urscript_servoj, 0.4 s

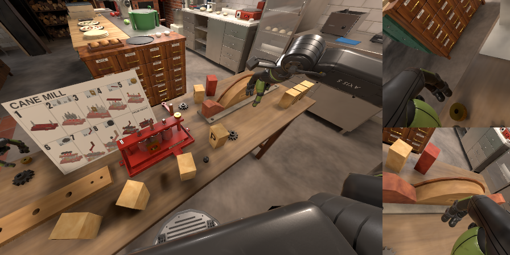R joints 124 76 -110 118 -108 77 -122, 456 -357 1006, 0 0 -100, 97 -26 0, 56, tips 15 11 124, 24 83 126, 6 82 125, -10 40 66, -21 39 59. L joints 77 76 -86 57 114 -49 -38, 502 611 845, 1 1 -100, -99 15 0, 46, tips 15 -16 124, 24 -77 125, 7 -77 125, -10 -40 66, -22 -39 60. Torso joints 350. Base. Camera 97 -17 1316, 64 -15 -75, -23 -97 0
servoj([2.1643, 1.3316, -1.9150, 2.0635, -1.8793, 1.3522, -2.1334]) # right
rq_move(105) # right
set_thumb([0.015, 0.011, 0.124]) # right
set_index([0.024, 0.083, 0.126]) # right
set_middle([0.006, 0.082, 0.125]) # right
set_ring([-0.010, 0.040, 0.066]) # right
set_little([-0.021, 0.039, 0.059]) # right
servoj([1.3385, 1.3267, -1.5024, 0.9881, 1.9869, -0.8508, -0.6661]) # left
rq_move(133) # left
set_thumb([0.015, -0.016, 0.124]) # left
set_index([0.024, -0.077, 0.125]) # left
set_middle([0.007, -0.077, 0.125]) # left
set_ring([-0.010, -0.040, 0.066]) # left
set_little([-0.022, -0.039, 0.060]) # left
set_torso([0.350])
set_base([0.000, 0.000, 0.0000])

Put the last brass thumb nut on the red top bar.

rq_move(106) # right
set_middle([0.006, 0.083, 0.125]) # right
set_little([-0.022, 0.039, 0.059]) # right
servoj([1.2586, 1.2953, -1.4997, 0.9631, 2.0273, -0.7770, -0.7006]) # left
rq_move(134) # left
set_little([-0.021, -0.039, 0.060]) # left
set_base([0.000, 0.000, -0.0001])
